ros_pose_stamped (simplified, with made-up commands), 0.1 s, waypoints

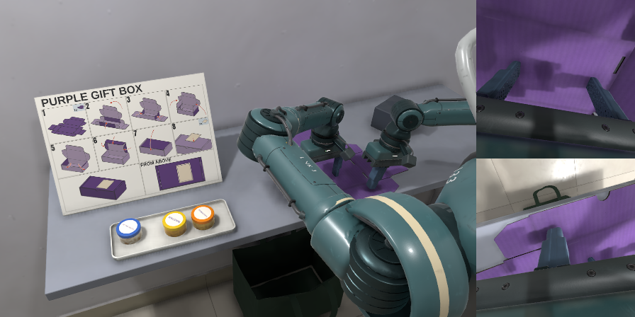R 431 -89 865, 0 23 -97, -1 97 23, 0. L 518 24 855, 1 0 -100, 0 100 0, 99. Base. Camera -182 501 1569, 74 -26 -62, -34 -94 -1
right_pose: {position: {x: 0.4306, y: -0.0888, z: 0.8649}, orientation: {x: 0.006, y: -0.993, z: -0.118, w: 0.001}}
right_gripper: {position: 0.0000}
left_pose: {position: {x: 0.5178, y: 0.0236, z: 0.8548}, orientation: {x: 0.001, y: 1.000, z: -0.001, w: 0.004}}
left_gripper: {position: 0.0989}
base: {forward: 0.0000, left: 0.0000, turn_left: 0.000}

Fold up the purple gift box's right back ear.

right_pose: {position: {x: 0.4949, y: -0.1161, z: 0.8917}, orientation: {x: 0.004, y: -0.997, z: -0.078, w: 0.003}}
left_pose: {position: {x: 0.5186, y: 0.0299, z: 0.8445}, orientation: {x: 0.001, y: 1.000, z: -0.010, w: 0.004}}
left_gripper: {position: 0.0997}
base: {forward: 0.0001, left: -0.0004, turn_left: 0.001}
